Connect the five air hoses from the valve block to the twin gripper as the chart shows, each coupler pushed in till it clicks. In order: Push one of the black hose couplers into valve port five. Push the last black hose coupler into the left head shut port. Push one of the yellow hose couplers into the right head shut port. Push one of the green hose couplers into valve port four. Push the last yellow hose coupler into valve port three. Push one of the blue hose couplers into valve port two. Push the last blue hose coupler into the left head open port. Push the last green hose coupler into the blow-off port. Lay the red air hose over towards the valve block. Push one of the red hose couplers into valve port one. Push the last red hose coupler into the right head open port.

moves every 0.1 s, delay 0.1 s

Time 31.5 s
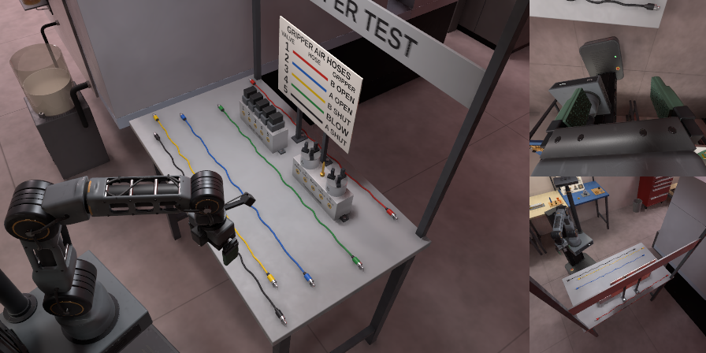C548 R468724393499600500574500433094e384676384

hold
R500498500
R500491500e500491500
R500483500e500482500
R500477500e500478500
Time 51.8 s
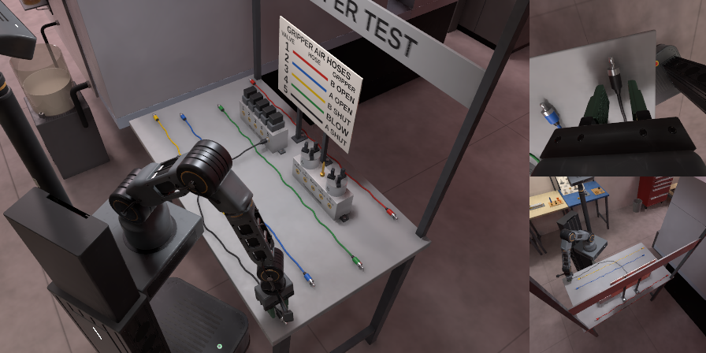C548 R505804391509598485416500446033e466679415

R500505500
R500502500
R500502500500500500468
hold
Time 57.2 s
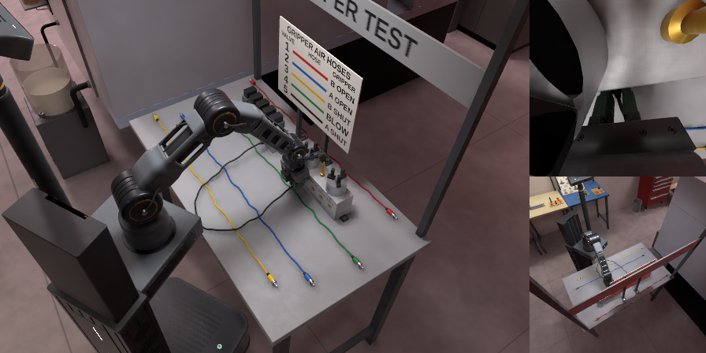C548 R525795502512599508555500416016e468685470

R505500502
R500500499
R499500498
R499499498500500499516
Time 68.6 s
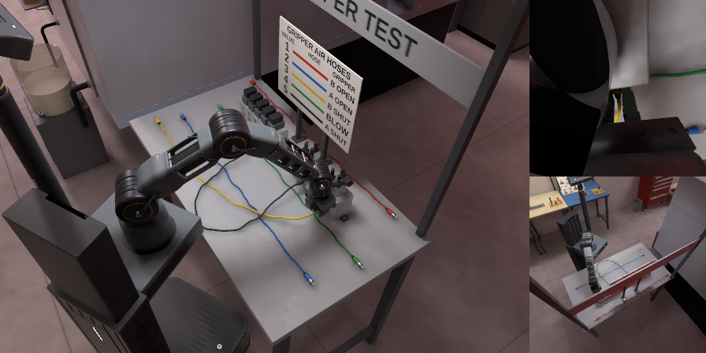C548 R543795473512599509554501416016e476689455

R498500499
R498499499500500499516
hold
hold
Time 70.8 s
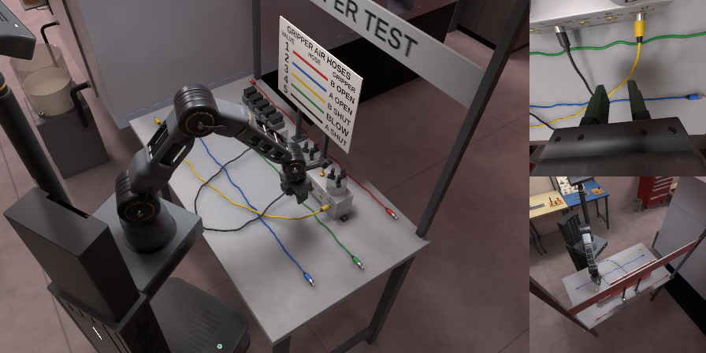C548 R516775477514598511564500423032e454666453

R452491524500490501500
R451491524500490501500
R450491523500490501500
R450491523500490501500
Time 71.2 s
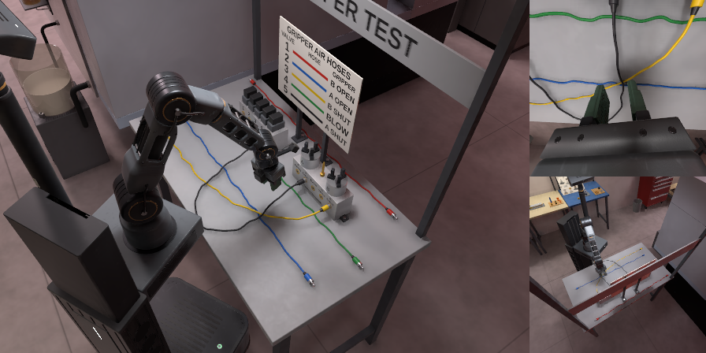C548 R495770487512598513575500434032e440659454

R451491523500491501500
R450492522500491501500
R449491521500490500500
R449491521500489500500
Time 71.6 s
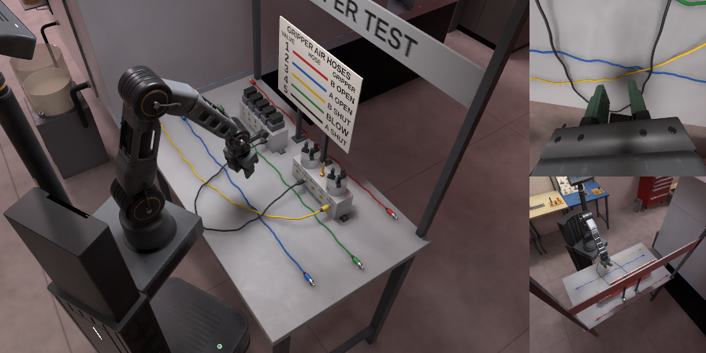C548 R476767495511598514582499443032e427655452

R450491521501490501500
R449491520501490501500
R448491519500490501500
R448491519500490501500
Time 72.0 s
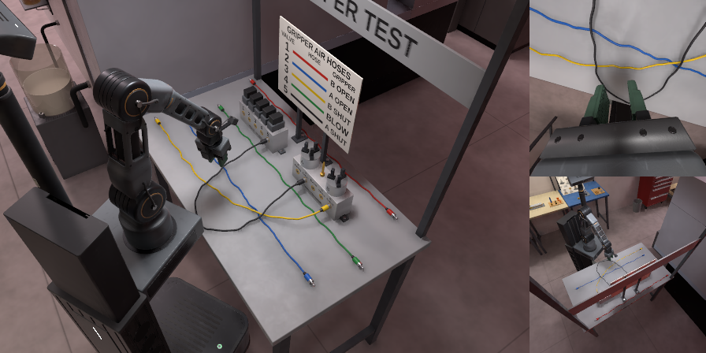C548 R454763504508598516590499456032e417653447

R449491519500490501500
R448491518500490501500
R447491518500490501500
R447491517500490502500
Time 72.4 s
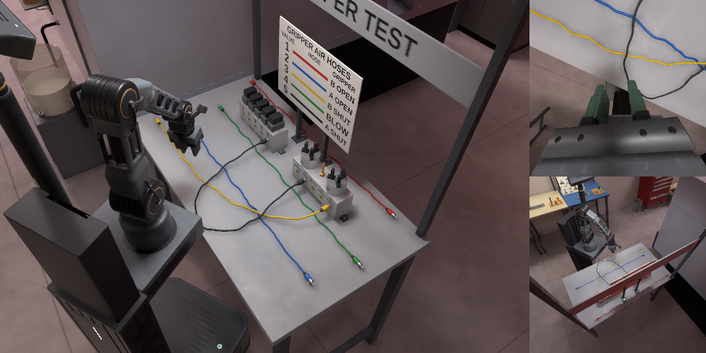C548 R429759512506598516596499472032e413653443

R447491517500490502500
R447491516500490501500
R447491515500490501500
R447491515500490501500
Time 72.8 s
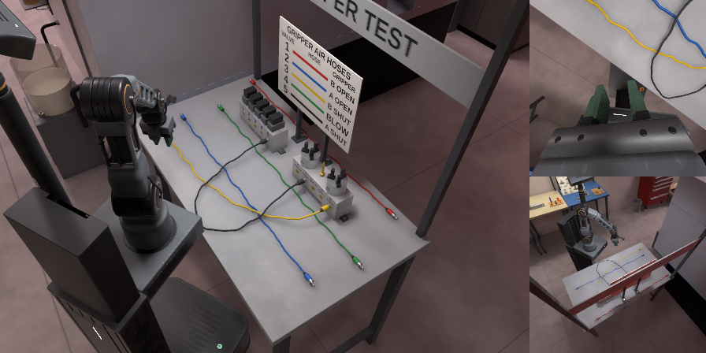C548 R409755518503599517599499484032e412653444

R446491515500490501500
R446491515500490501500
R447491514500490501500
R446491513500490501500
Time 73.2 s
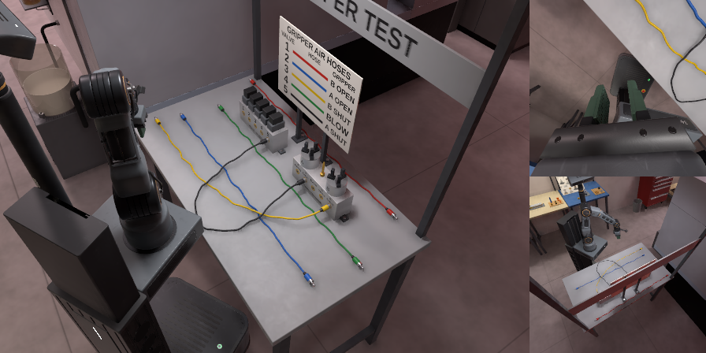C548 R383751525500599517600499501032e408654450

R446492512500490501500
R445494512500490501500
R445497512500491501500
R446501512500491501500
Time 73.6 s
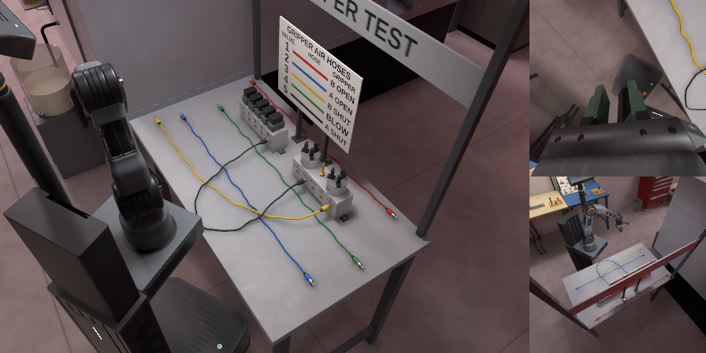C548 R363748530498599517599500513032e401656458

R445504511500491501500
R445506510500491500500
R446509510500491500500
R446511509500491501500
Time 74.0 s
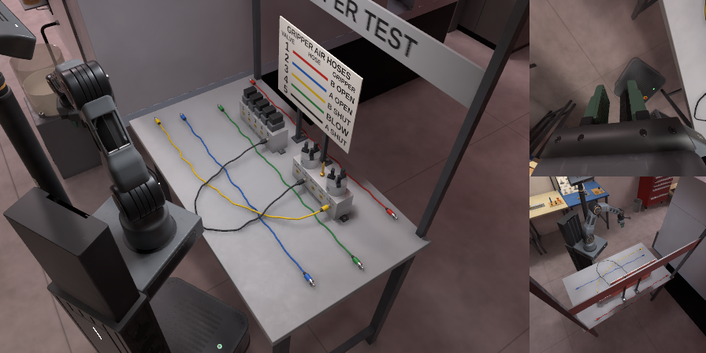C548 R339751534496599516596499527032e388662468

R446511509500492501500
R448511508500492501500
R455510506500493501500
R466508504501494501500
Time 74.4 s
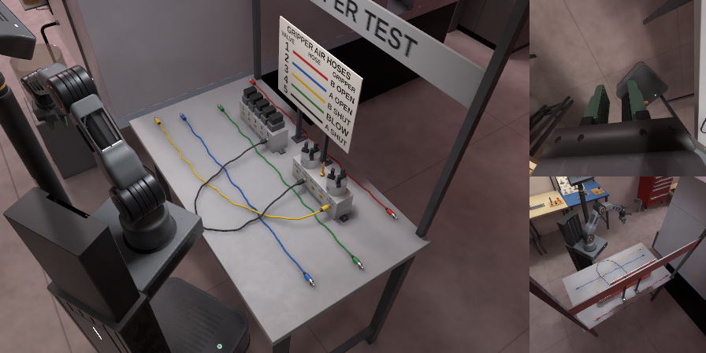C548 R318755538494599515593500537032e376672475

R481504502
R493502501
R499500501500500500500
hold
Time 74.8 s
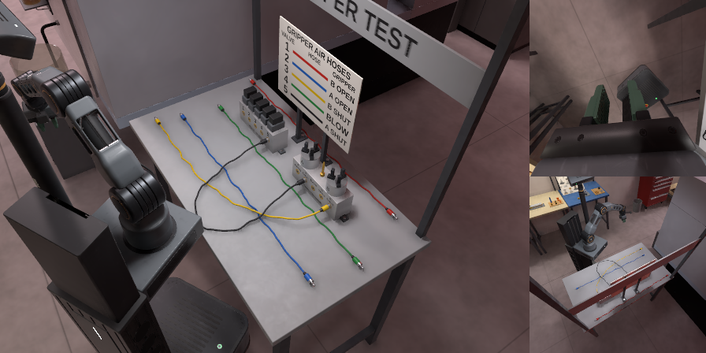C548 R313756538493598516592500540032e373674476

hold
B500500499
B503500493
B508500482
B513500468
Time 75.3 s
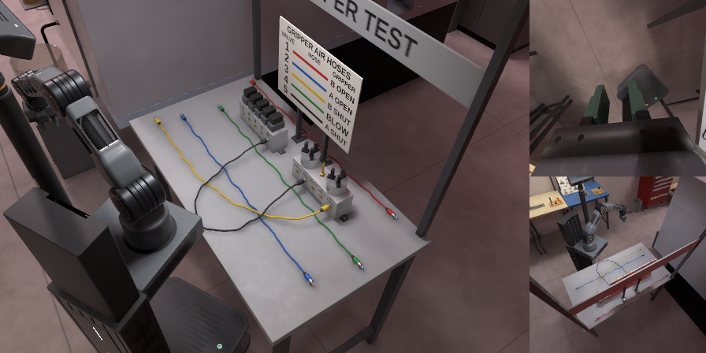C548 R314756540493598516592500539032e374674478

R502500501 B518499456
R502500501 B523499445
B526498438
B529498432
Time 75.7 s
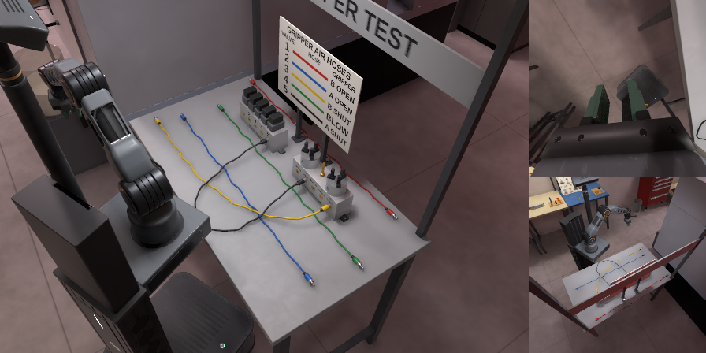C548 R341757563496598517597500523032e388674490

R501500500 B531498428
B532498426
B531498426
B530498429
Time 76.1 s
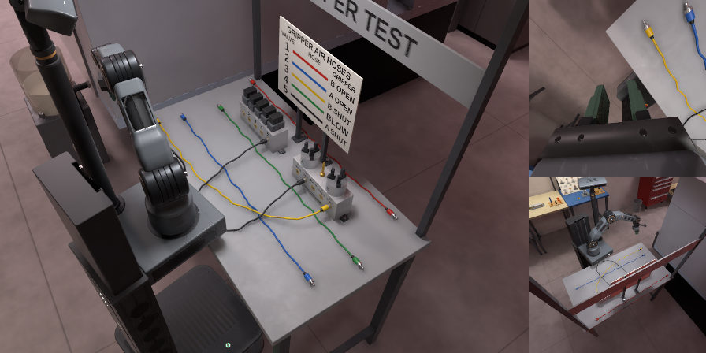C548 R382757585500598517600500500032e411674504

B528498434
B525498441
B522499451
B517499462
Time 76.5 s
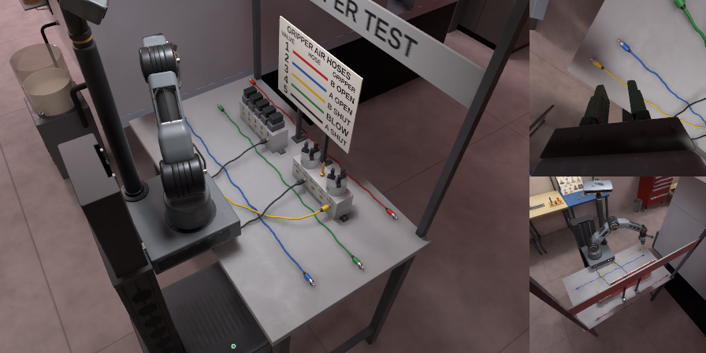C548 R414757595503598517599500483032e432674511

R498500499 B512499473
B506500485
R498499500
R498499500
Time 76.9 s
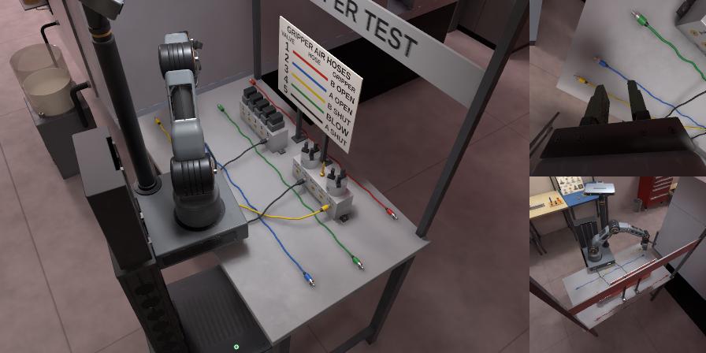C548 R428757597504598517597500477032e438674512

hold
hold
R505506503500496500500
R510513507500491500500
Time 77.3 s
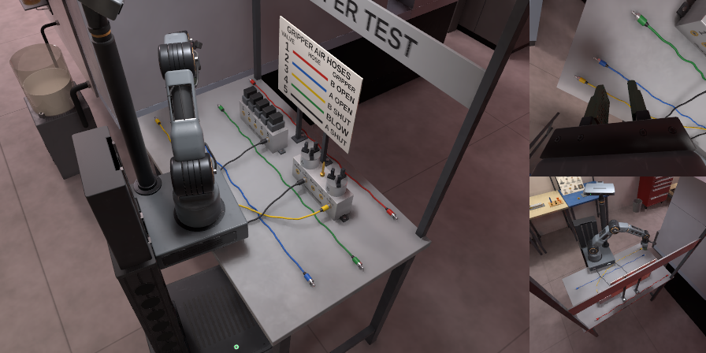C548 R427757597504598517597500478032e438675512

R516520511500488500500
R519524512500485500500
R520525512500484500500
R520525513500484500500
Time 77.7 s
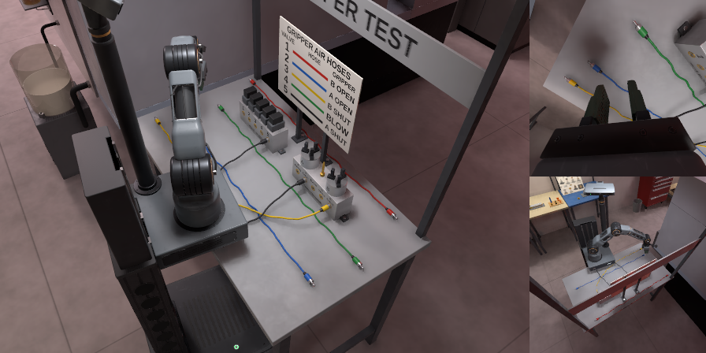C548 R435766602500599517600500498032e441681518

R520525513501484500500
R520525512501484500500
R520525512500484500500
R520525513500484500500
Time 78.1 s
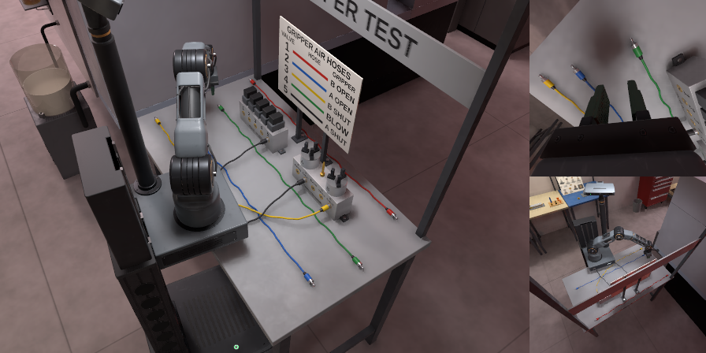C548 R444779608495599516597500525032e446690525

R520525512500484500500
R520524512501485500500
R516521510501487500500
R513516507500490499500
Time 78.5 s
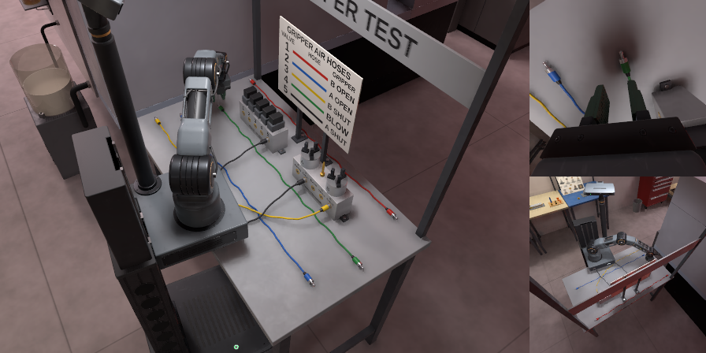C548 R453789614491598515589501546032e451701531

R507508504500495499500
R502502501501498500500
R500500500
hold
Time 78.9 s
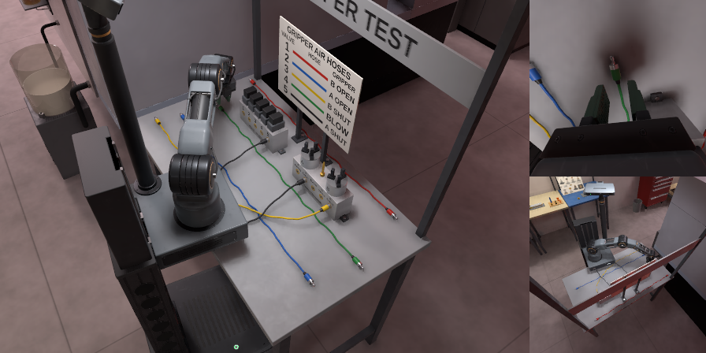C548 R454791615491598515586500551032e452704532

R500502500
R500511498500499500500
R500521497499497500500
R500525497499497500500
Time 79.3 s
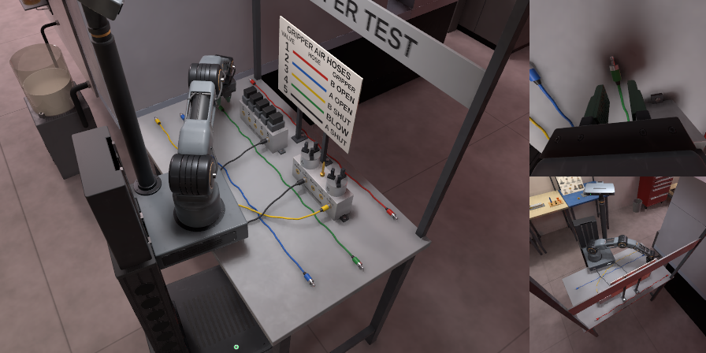C548 R454795614491598515585500552032e452707533

R500522498
R500516499
R500511500
R500508500
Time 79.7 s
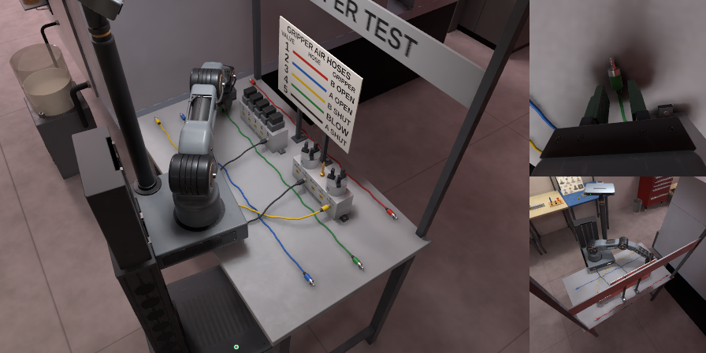C548 R454803614491599514584500554032e452711534

R500506500
hold
hold
R500501500500499500468
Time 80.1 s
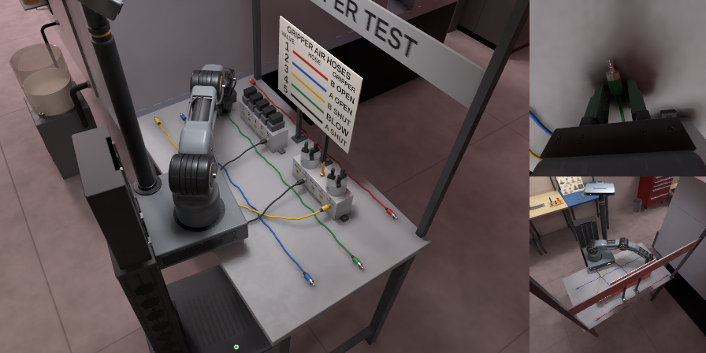C548 R454805614491599514584500554032e452712534

hold
hold
hold
hold
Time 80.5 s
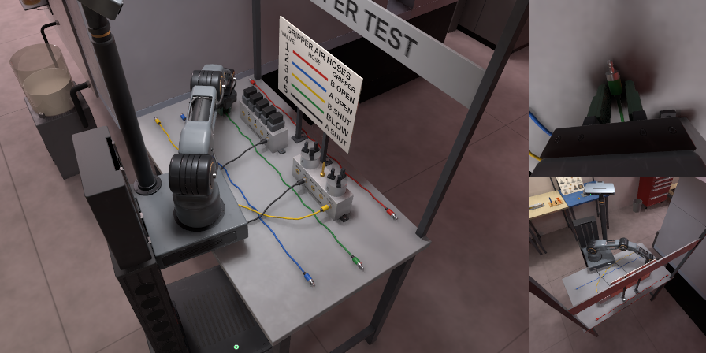C548 R455805614491599514584500554016e453712534

R499501499
hold
hold
R496488498500501500500
R493475494500502500500
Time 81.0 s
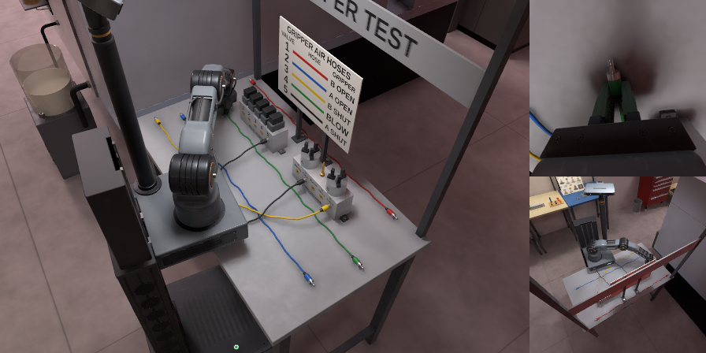C548 R454804613491599514584500554016e452710534

R487467488500508500500
R481470481500514500500
R477479479500517500500
R478487478500518500500
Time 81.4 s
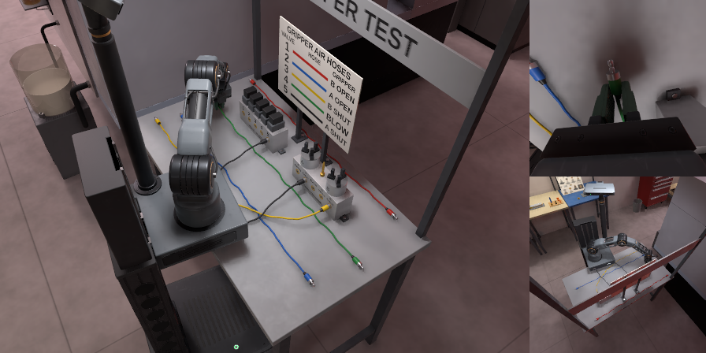C548 R446792606494598516593500538016e448695528

R479490478499519500500
R479490478499519501500
R479490479500519501500
R481491479500519500500
